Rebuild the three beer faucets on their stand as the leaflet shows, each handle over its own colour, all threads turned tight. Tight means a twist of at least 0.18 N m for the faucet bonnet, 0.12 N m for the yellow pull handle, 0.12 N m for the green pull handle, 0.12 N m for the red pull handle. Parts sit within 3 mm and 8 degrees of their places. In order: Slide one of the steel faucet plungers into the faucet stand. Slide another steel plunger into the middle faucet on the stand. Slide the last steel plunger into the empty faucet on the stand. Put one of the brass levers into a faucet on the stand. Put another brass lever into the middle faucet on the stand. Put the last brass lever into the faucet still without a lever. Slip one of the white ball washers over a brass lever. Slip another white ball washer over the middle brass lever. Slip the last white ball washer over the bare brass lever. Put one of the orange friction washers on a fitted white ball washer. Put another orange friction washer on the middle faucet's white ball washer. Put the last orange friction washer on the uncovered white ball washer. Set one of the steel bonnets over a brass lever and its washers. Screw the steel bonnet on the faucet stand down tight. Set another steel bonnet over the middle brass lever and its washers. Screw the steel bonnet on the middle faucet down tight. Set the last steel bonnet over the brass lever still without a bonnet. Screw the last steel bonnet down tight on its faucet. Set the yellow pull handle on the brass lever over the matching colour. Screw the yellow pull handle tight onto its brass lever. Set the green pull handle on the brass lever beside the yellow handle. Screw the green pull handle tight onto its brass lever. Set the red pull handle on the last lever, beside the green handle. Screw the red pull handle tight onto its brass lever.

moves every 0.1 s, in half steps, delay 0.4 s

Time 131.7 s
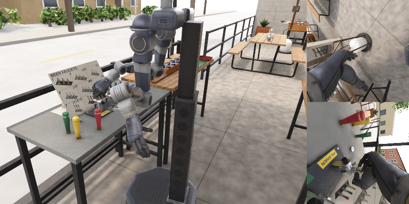C524 R414641577445580524460500408008t517531606i518564608m506544574r490540566l479539559e509612638 L498634445569569523521451584096t515512623i521394624m504394625r487393622l472396602e490617519

Rt500500498i500498498m500500498r500501499l500500499
Rt500502498m500500497r500500497l500500497
Rt500504498i501496498m500500497
Rt500503499m500500497r500500497l501501497
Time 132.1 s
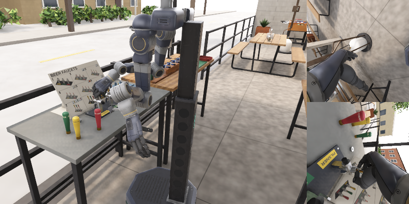C524 R414641577445580524460500408003t518533607i518559608m506544574r490540566l479539559e509612638 L498634445569569523521451584096t515512623i521394624m504394625r487393622l472396602e490617519

Rm500500497r500500497
Rm500500497r500500497l501501498
Rm500500497r500500497l500500498
Rm500500497l500500498
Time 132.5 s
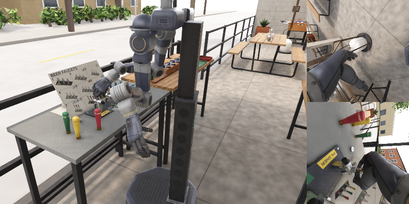C524 R414641577445580524460500408003t518533606i518559607m506544571r490540563l479539556e509612638 L497634445569569523521451584096t515512623i521394624m504394625r487393622l472396602e490617519

R502498500
R504494500m500501498r500501499l500501499
R506492498
R508490499
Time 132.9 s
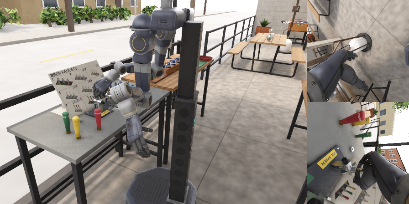C524 R414641577445580524460500408003t518533606i519559607m506544567r490540559l479540553e509612638 L498634445569569523521451584096t515512623i521394624m504394625r487393622l472396602e490617519

R510488495r500501499
R514488493e504502500
R521490491e510504497
R523494489e514506493
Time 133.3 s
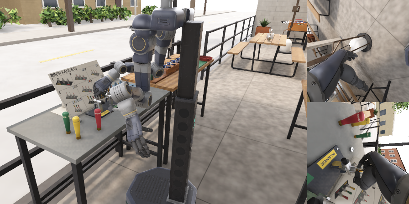C524 R415640577445580524460500408003t518533606i519559607m506545565r490541559l479541552e509612638 L497634445569569523521451584096t515512623i521394624m504394625r487393622l472396602e490617519

R514496493
hold
hold
hold
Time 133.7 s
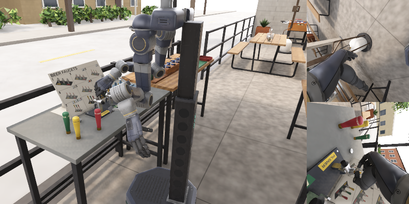C524 R419638575445580524460500408003t518533606i519559607m506545565r490542558l479541552e511613637 L498634445569569523521450584096t515512623i521394624m504394625r487393622l472396602e491618518

R504498500
R504498500
hold
hold
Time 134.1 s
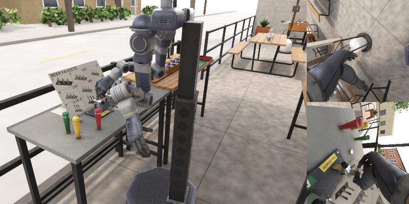C524 R419638574445580524460500408003t518533606i519559607m506545565r490542558l479541552e511613637 L497634445569569523521451584096t515512623i521394624m504394625r487393622l472396602e490618518

R508496497496504498500
R514494493492508494500
R521496491489512491500
R525500488487514487500
R529504484483518485500
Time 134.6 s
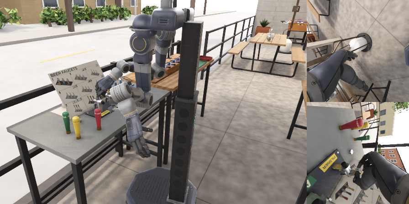C524 R420637574446581524459499409003t518533606i519559607m506545565r490542558l479541552e512614636 L497634445569569523521451584096t515512623i521394624m504394625r487393622l472396602e490618518

R533510484481520483500
R533514484481520483500
R531516484479520481500
R529516486479522481500
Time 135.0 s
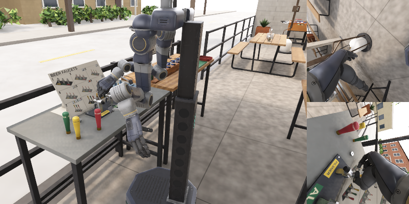C524 R425638571456588520449494414003t518533606i519559607m506545565r490542558l479541552e516616630 L498634445569569523521451584096t515512623i521394624m504394625r487393622l472396602e490618518

R529520486481522483500
R527524488481520483500
R527526490479520481500
R527526490479520481500
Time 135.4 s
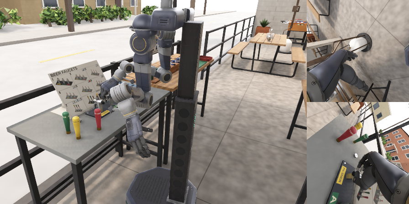C524 R432642567472595512435490425003t518533606i519559607m506545565r490542558l479541552e523617624 L498634444569569523521450584096t515512623i521394624m504394625r487393622l472396602e490618518

R525528490481520483500
R521532491481520483500
R521534491479520481500
R518534493479522481500
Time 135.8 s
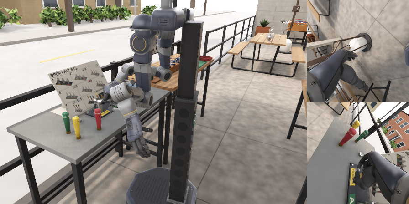C524 R438648564487599500423490438003t518533606i519559607m506545565r490542558l479541552e522616630 L497634445569569523521451584096t515512623i521394624m504394625r487393622l472396602e490618518

R516534495479522483500
R514538497479520483500e509496509
R510538499481520483500t501503498i500497500r499501499
R506538498481520483500
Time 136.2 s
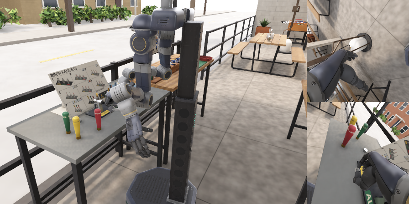C524 R443655561500599486412493452003t518533606i519559607m506545565r490542558l479541552e523615634 L498634445569569523521451584096t515512623i521394624m504394625r487393622l472396602e490618518

R504540500481518485500
R502532502489512491500t501504498i501496498
R502522502
R504514500
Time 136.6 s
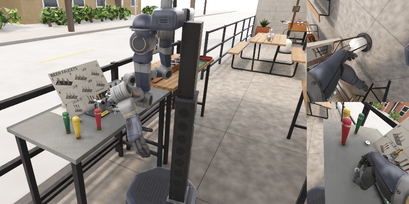C524 R445664560510595470405500468003t518534606i518559608m506545565r490542557l478541552e524614635 L498634445569569523521451584096t515512623i521394624m504394625r487393622l472396602e490617518

R502508500
R502504500
Rt499503499i500496498
Rt499501500
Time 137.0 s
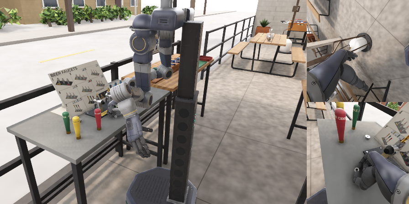C524 R445669560512593465404502473003t519534606i519559608m506545565r490542557l478541552e525614635 L498634445569569523521451584096t515512623i521394624m504394625r487393622l472396602e490617518

Rt499500502i500499502m500499510r500498509l500498507
Rt499502502i500497502
Rt499503501
Rt500504500i500497500l501500502
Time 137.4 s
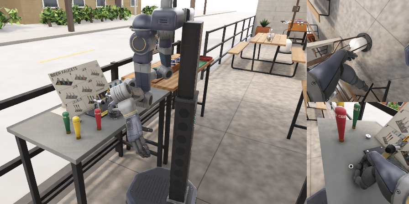C524 R445670560512593465404502473000t518537604i519555606m506545565r490542557l478541552e525614635 L498634445569569523521451584096t515512623i521394624m504394625r487393622l472396602e490617518

Rt500504500
Rt500500499e483494521
Rt500501499i500497499m500500498r500500498l500500498e466488538
Rt501502498i501496498m500500497r500500497e459484542
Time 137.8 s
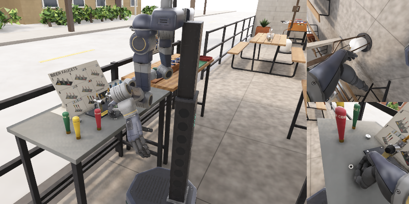C524 R445670560512593465404502473000t517540606i519552608m506544574r490540566l478539559e525614635 L498634445569569523521451584096t515512623i521394624m504394625r487393622l472396602e490617518

Rm500500497l501500497e455480541
Rm500500497r500500497e451478539
Rm500500497r500500497l501501498e450476537
Rm500500497l500500498e448472535
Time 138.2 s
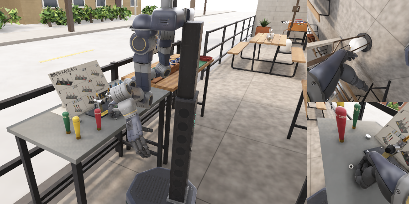C524 R445670560512593465404502472000t517540606i519551608m506544572r490540564l478539558e518612641 L498634445569569523521450584096t515512623i521394624m504394625r487393622l472396602e490617518

Rt500504498i500497498m500500497r500500497l500500498e446470531
Rm500500497r500501497l500501498e448472525
Rm500500497 Le502500498
Rm500501498l500501499
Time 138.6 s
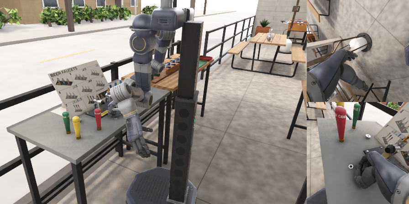C524 R445670560512593465404502473000t518540606i520551608m507544569r490540561l479540555e507607650 L498634445569569523521451584096t515512623i521394624m504394625r487393622l472396602e490617519

Rt500503499r500501499l500501499
R502498500e494496502
Rt501504499r500501499 Le500500500
hold
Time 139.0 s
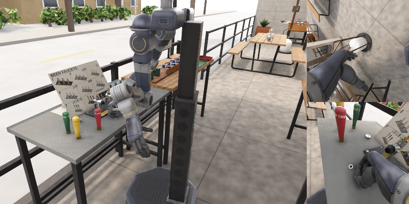C524 R445670560512593465404502473000t517540606i519551607m507544565r490541559l478541553e501603653 L497634445568569523521451584096t515512623i521394624m504394625r487393622l472396602e490617518

hold
R504484496508500502500t501503498
R507470490518500505500t500499499i500502499m500500502r500500502l501499501
R509468485526500508500t500493501i499509500m500499505r500497504l501498503
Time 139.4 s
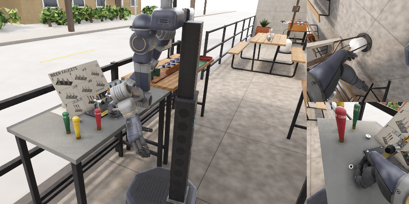C524 R445670560512593465404502473000t518540606i519551607m507545565r490542558l478541552e500603653 L497634445569569523521451584096t515512623i521394624m504394625r487393622l472396602e490617518

R509472479530500508500t500489502i498513501m500499508r500498506l501498506
R512480475528498508500t500490502r500500504
R514490475526498508500m500499503r500501503l500500504
R513502481524500505500t500498499i500502500m500500502r500500502l500500502
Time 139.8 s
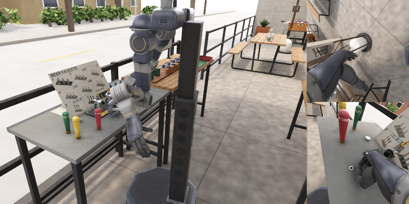C524 R446665558509597476404502473000t518538606i519554607m507544567r490541560l479540554e499605649 L498634445569569523521451584096t515512623i521394624m504394625r487393622l472396602e490617518

R511510485520500505500r500500502
hold
R504502498r500500501
hold
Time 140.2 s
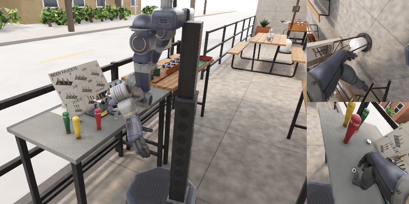C524 R448663554504600496404503473010t518529607i517565608m507543573r490541565l479539559e497609638 L497634444569569523521451584096t515512623i521394624m504394625r487393622l472396602e490617518

R504500500500500500500
Re492498500
R502498500 Le500500500
hold
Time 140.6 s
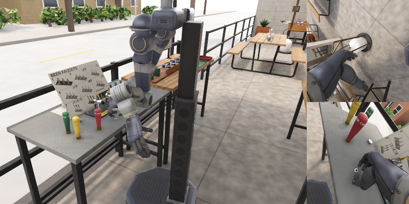C524 R449664553502600500404502472010t518529606i518565608m507544574r490540566l479539560e497610636 L497634445569569523521451584096t515512623i521394624m504394625r487393622l472396602e490617518

hold
hold
hold
R496506504
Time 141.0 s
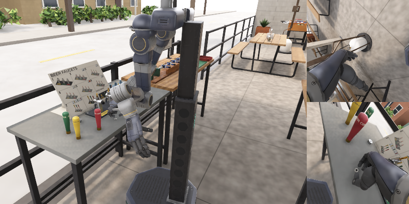C524 R449664553502600500404503473010t518529606i518565608m507544574r490540566l479539560e496609636 L498634445568569523521451584096t515512623i521394624m504394625r487393622l472396602e490617518

R492514505
R492516505
R494516504
R498514502
R502510500
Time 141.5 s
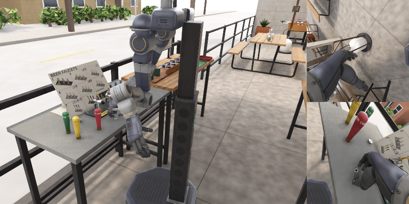C524 R447665553503600501404503473010t518529606i518565608m507544574r490540566l479539560e496609636 L498634445569569523521450584096t515512623i521394624m504394625r487393622l472396602e490617518

R502508500
R502506502
hold
hold
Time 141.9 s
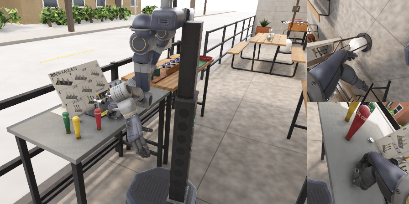C524 R446669554502600500404502472010t518529606i518565608m507544574r490540566l479539560e496610636 L497634445569569523521451584096t515512623i521394624m504394625r487393622l472396602e490617518

hold
Rt500505500i500495500
hold
Ri501495500
Rt500502500i501495500
Ri501495500
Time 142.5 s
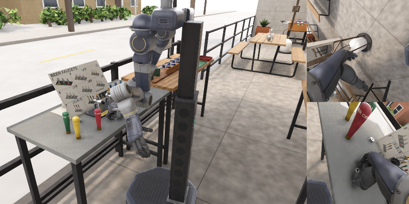C524 R446669554502600500404502473010t518529606i518565608m507544574r490540566l479539560e496610636 L497634445569569523521451584096t515512623i521394624m504394625r487393622l472396602e490617518

R502500500t500498499i500499499
R502502500t500501498i500497497m500500498r500500498l500500498
Rt500502498m500500497r500500497
Rt501504499i501496499m500500497r500500497l501500497
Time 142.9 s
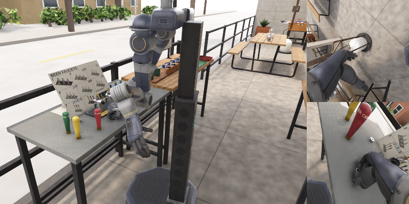C524 R446669554502600500404502472003t518533607i518559609m507544574r490540566l479539560e496610636 L497634445569569523521451584096t515512623i521394624m504394625r487393622l472396602e490617518

R504502500t500503499m500500497r500500497
Rm500500497r500500497l501501497
Ri500496498m500500497r500500497
R504504502502500500500
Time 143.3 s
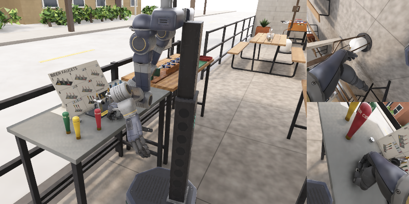C524 R446670554502600500404502472003t518533606i518559608m507544572r490540564l479539558e496610635 L497634445569569523521451584096t515512623i521394624m504394625r487393622l472396602e490617518

Rm500500497r500501497l500500498
R502502502
hold
Ri501495498m500501498r499501499l500501499
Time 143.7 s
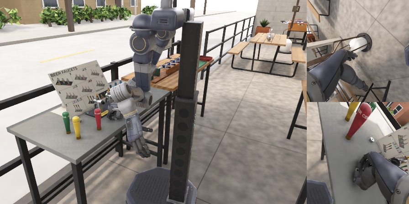C524 R446670554502600500404502472003t518533606i518559608m507544568r490540560l479540555e496610635 L498634445569569523521451584096t515512623i521394624m504394625r487393622l472396602e490617518

R502498502
R502496502
R502492500
R502486500
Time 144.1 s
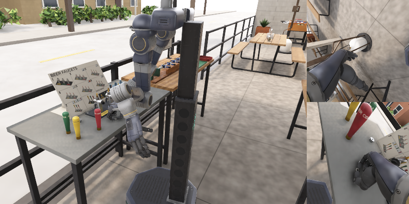C524 R446670554502600501404502472003t518533606i518559608m507544565r490541558l479540553e496610635 L498634445569569523521450584096t515512623i521394624m504394625r487393622l472396602e490617518

R502482502
R502478502
R498474506
R489470509
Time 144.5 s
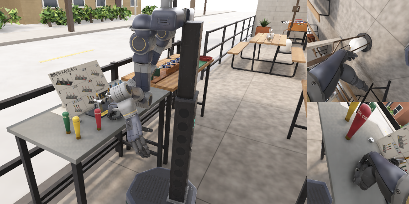C524 R446668554502600501404503473003t518533606i518558608m507545564r490542558l478541552e496610635 L497634445569569523521451584096t515512623i521394624m504394625r487393622l472396602e490617518

R481462515
R477454521
R470446526e477482521
R462440532e473478522
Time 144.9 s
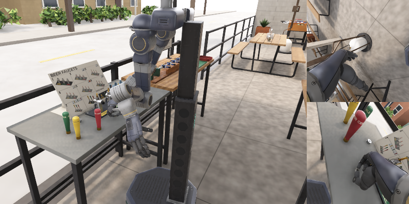C524 R445662555502600501404502473003t518533606i518558608m507545564r490542558l478541552e495609637 L498634445569569523521451584096t515512623i521394624m504394625r487393622l472396602e490617518

R456438535e473476522
R456440537e473474522
R454444537500502500500e473474522
R452446537e473472522
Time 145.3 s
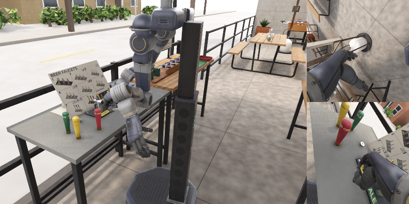C524 R438651560502600501404502473003t518533606i518558608m507545564r490542558l478541552e490605641 L498634445569569523521450584096t515512623i521394624m504394625r487393622l472396602e490617518

R454454537
R458464535
R464476530
R473484522
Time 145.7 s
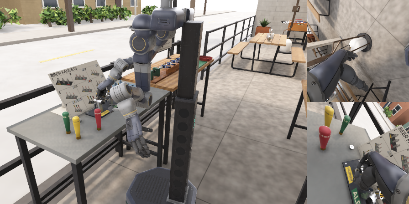C524 R427638568502600501404502473003t518533606i518558608m507545564r490542558l478541552e484599646 L498634445569569523521450584096t515512623i521394624m504394625r487393622l472396602e490617518

R479492519
R485500515
R491502509
hold
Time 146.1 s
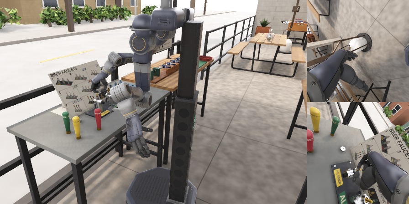C524 R418632575502600501404503473003t518533606i518558608m507545564r490542558l478541552e481595648 L497634445569569523521451584096t515512623i521394624m504394625r487393622l472396602e490617519

hold
hold
hold
hold
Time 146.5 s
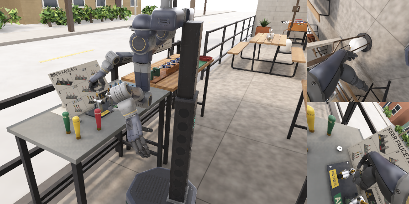C524 R415633577502600501404503473003t518533606i518558608m507545564r490542558l478541552e481595649 L498634445569569523521451584096t515512623i521394624m504394625r487393622l472396602e490617519

R500506500498500500500
R498510500498498500500
R498510502
R500508502
R500506502
hold
R500502500
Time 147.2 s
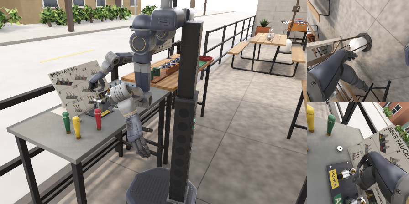C524 R415634577502600500404502473003t518533606i518558608m507545564r490542558l478541552e482595649 L498634445569569523521451584096t515512623i521394624m504394625r487393622l472396602e490617519

R502504500
R502504500e498496504
R504504500
hold
